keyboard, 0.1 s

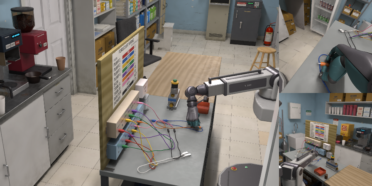R 392 1024 1832, 33 94 -2, -27 7 -96, 6, tips 17 30 103, 18 66 105, 6 36 86, -9 31 78, -18 32 70. Base. Camera 1028, 1 40 92, 100 -2 0

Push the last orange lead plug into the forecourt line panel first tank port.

> f2 s1
